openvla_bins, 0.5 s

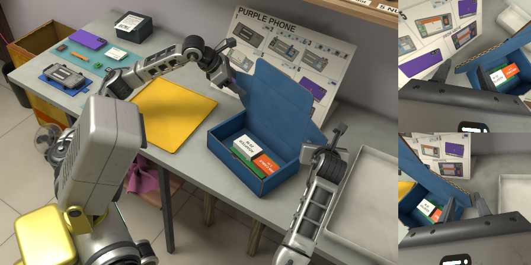R 328 38 1078, 18 -21 96, 98 16 -14, 44. L 132 -149 1250, 71 45 54, 4 74 -68, 61. Base. Camera 973, 1 -68 -73

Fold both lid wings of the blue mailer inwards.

124 127 128 128 152 154 101 129 131 125 128 107 104 129 128 128 128
